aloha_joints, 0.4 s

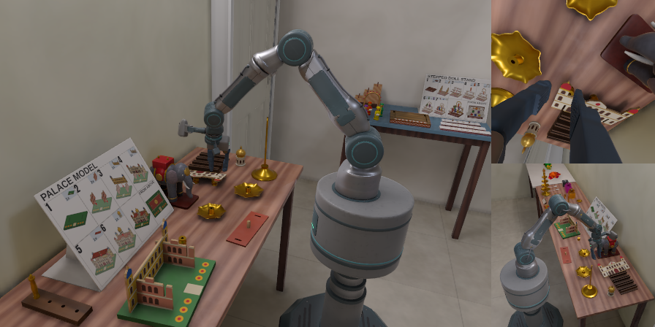R joints 2 34 104 -21 38 98, 591 -75 114, 8 -22 -97, 99 12 5, 38. Torso joints 151. Base. Camera 222 1246 778, 16 -89 -43, -98 -19 3
[0.036, 0.594, 1.822, -0.367, 0.666, 1.707, 0.42, 0.151, 0.000, 0.000, 0.000]

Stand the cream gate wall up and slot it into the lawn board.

[0.059, 0.623, 1.799, -0.397, 0.672, 1.795, 0.42, 0.151, 0.000, 0.000, 0.000]
